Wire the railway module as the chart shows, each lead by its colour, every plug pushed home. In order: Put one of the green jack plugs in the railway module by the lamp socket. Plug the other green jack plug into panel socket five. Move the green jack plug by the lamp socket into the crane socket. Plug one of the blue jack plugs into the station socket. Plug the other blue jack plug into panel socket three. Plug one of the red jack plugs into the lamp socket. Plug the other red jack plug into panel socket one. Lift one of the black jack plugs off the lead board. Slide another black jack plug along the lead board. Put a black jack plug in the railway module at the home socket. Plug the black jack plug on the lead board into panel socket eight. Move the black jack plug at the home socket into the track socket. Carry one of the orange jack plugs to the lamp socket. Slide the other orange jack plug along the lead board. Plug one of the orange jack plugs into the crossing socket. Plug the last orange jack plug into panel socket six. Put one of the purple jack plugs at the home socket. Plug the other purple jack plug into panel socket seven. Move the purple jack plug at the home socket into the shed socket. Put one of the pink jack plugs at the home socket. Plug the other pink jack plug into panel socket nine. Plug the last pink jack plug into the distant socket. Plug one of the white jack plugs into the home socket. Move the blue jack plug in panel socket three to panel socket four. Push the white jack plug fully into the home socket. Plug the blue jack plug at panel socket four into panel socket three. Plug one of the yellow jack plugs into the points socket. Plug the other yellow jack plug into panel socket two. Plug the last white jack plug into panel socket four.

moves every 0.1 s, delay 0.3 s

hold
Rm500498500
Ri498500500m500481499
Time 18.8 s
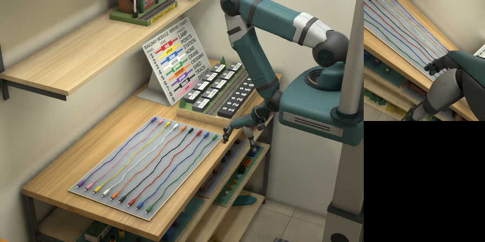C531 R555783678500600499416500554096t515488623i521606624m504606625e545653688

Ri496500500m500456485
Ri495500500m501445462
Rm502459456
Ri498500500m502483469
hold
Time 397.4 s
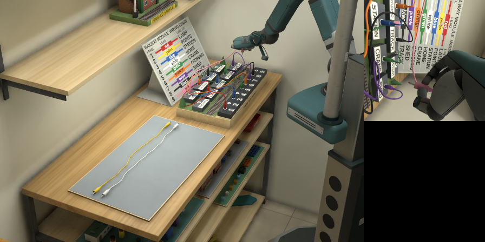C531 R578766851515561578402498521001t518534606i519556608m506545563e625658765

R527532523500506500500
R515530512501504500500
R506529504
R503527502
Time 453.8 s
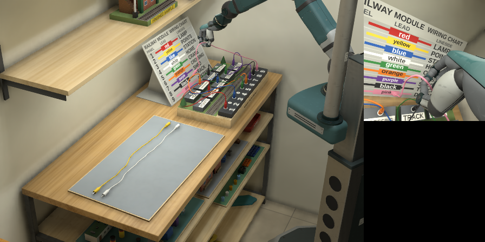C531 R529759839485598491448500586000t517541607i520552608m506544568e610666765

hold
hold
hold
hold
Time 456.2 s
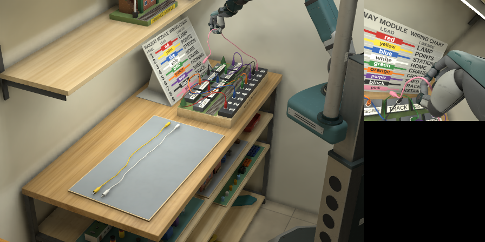C531 R544741841488599494450500587000t517541607i520552608m506544568e622655758

R536479504503497494500
R538480504504496494500
R539482503504496494500
R540485501504496493500
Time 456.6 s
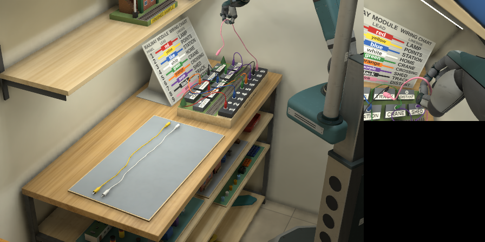C531 R558731842495600498447499585000t517541607i520552608m506544568e630650752

R541488499504497494500
R541492497504497494500
R542496494503498494500
R541501491503498494500
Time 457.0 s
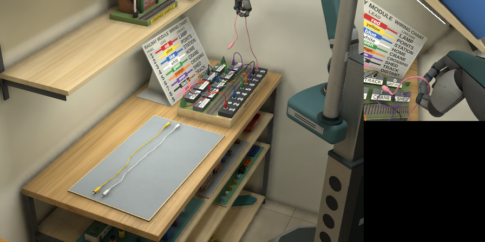C531 R574724843503600504442499582000t517541607i520552608m506544568e637646746

R541504489503499495500
R541505488503499495500
R541506488503500495500
R540509489503500495500
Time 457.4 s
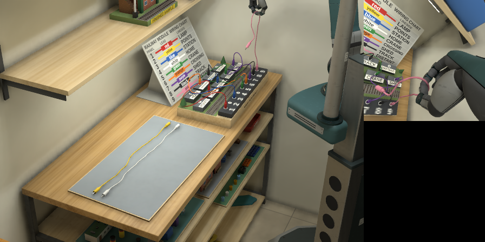C531 R591723839511599509440499580000t517541607i520552608m506544568e644643737

R539512489503500495500
R537517490503500495500
R534523491504499495500
R529529493504498495500
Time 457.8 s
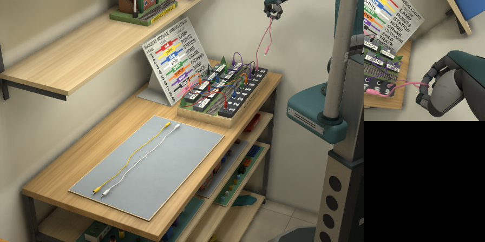C531 R607726834517598514440499580000t517541607i520552608m506544568e649642729

R525533495503498495500
R522536496503498495500
R521537496504498495500
R519537496504498495500
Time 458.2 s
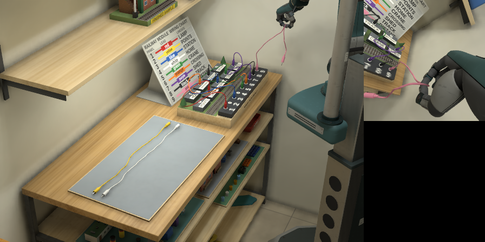C531 R620736831523595520438499579000t517542607i520551608m506544568e650642727

R517538496503498496500
R514539497503498496500
R511540498503498496500
R508541499502498497500
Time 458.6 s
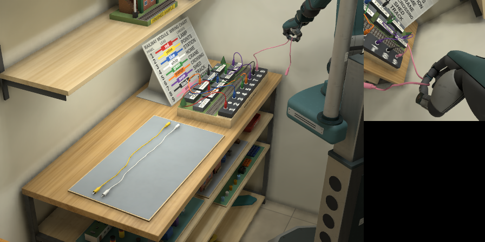C531 R629754829530592526436499577000t517542607i520551608m506544568e649643734

R505541499502498498500
R502541500502498498500
R500542500502498498500
R500542500502498498500
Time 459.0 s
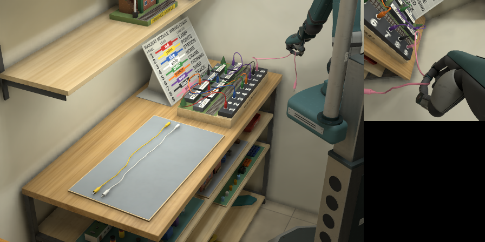C531 R632769828533590529434500575000t517542607i520551608m506543568e646646749

R499541500502498498500
R499541499502498498500
R499541499501498499500
R498540500501498499500
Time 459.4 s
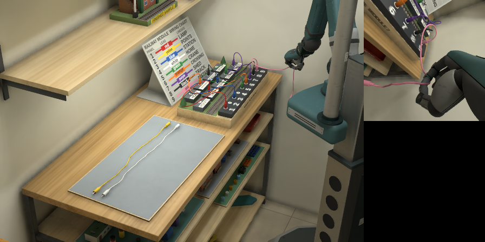C531 R633786829534588532431500573000t517542607i520551608m506543568e642656768

R497538500501498499500
R496535499501498499500
R496533499
R495532500501499500500
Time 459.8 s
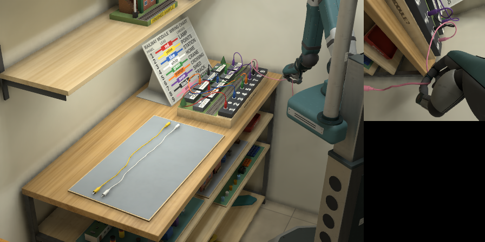C531 R632803829535587535429500571000t517541607i520552608m506543568e639669784

R495532500500499500500
R494532500500498500500
R494531499
R494531499
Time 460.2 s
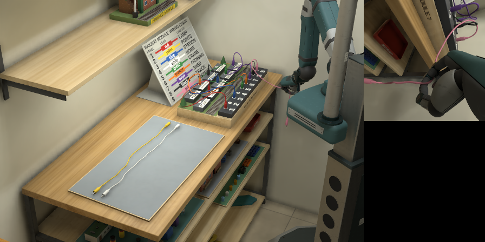C531 R631817829535587536428500569000t517541607i520552608m506543568e635683793

R495532500500499500500
R495532500500498500500
R495530499
R496519499
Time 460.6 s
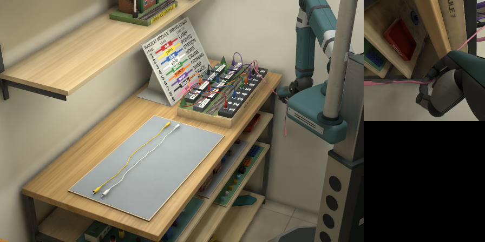C531 R629830829534587537427500568000t517541607i520552608m506544568e633696800

Rt501503498
hold
hold
hold
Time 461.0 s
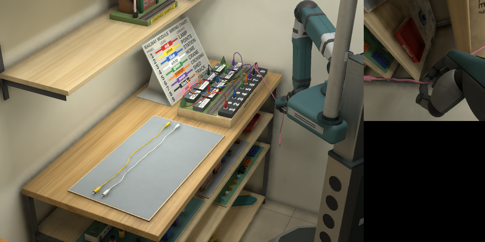C531 R627840829533586538426500567000t517541607i520552608m506544568e631705802

hold
hold
hold
hold
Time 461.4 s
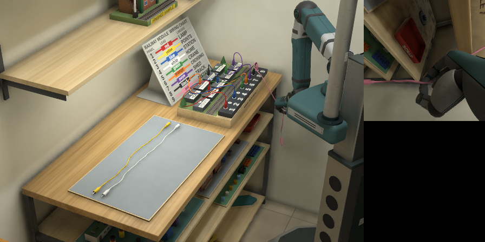C531 R627840829533587538426500567000t517541607i520552608m506544568e631705802

hold
hold
hold
hold
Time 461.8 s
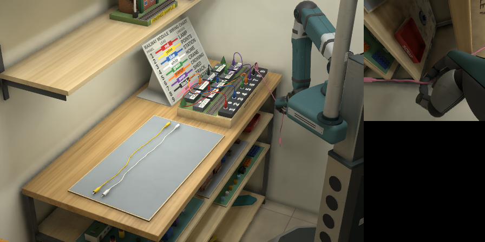C531 R627840829533587538426500567000t517541607i520552608m506544568e631705802

hold
hold
hold
hold
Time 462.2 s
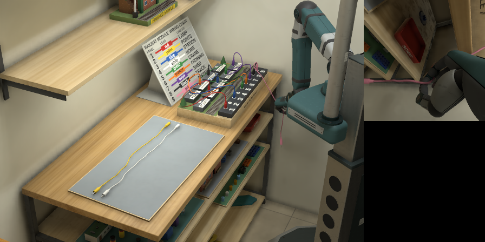C531 R627840829533587538426500567000t517541607i520552608m506544568e631705802

hold
R501501501499501501500
R501501503498502501500t500497501i499504500m500500501
R501500504498503502500t499486501i498516500m500500504
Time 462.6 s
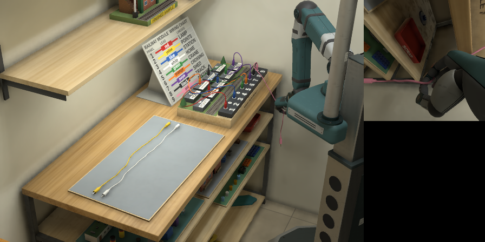C531 R627840829533587537426500567000t517541607i520552608m506544568e631705802

R502500504498503502500t497478501i497521499m500500505
R501500504498503502500t498481499i497522499m500500505
R501500504498503502500i498517498
R501500504498503502500t500494499i498512498m500500502
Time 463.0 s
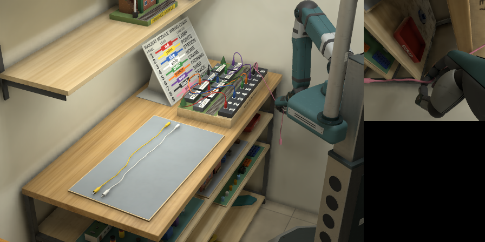C531 R627840830533588535428500569004t516533608i518561608m506544571e631704802

R501500503498503502500t501497500
R501500503498503502500t501498500
R501500504498503502500i499500500m500500499
R501500504498503502500i500495501
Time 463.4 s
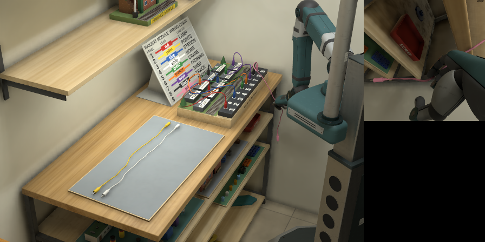C531 R627840831532590530431500572031t515518607i515583606m506544575e632703802

R501500504498503502500i501494501
R501500503498503502500
R501500503499503502500i500496501
hold
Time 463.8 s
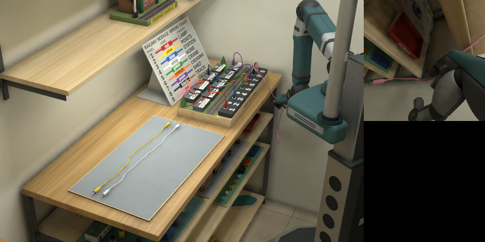C531 R628840832530592527434500575031t516516607i516582607m506544575e633702802

R500500501i500499500
R500500500499500500500
Ri500501500
R500500500500500500500
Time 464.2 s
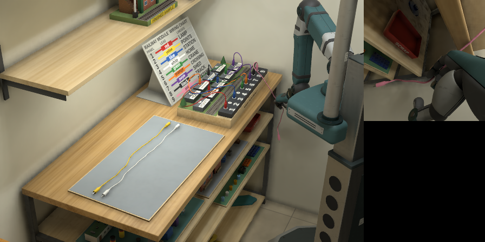C531 R628840833529593524437499577029t516516607i516577608m506544575e634702802

hold
hold
hold
hold
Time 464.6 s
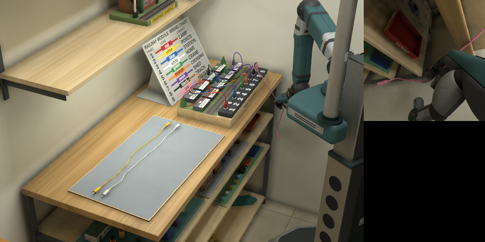C531 R628840833529593524437500578030t516516607i516578608m506544575e634702802

hold
hold
hold
hold
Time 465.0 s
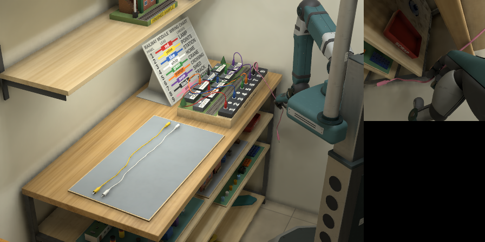C531 R628840833529593524437500577030t516516607i516578608m506544575e633702802

hold
hold
hold
hold
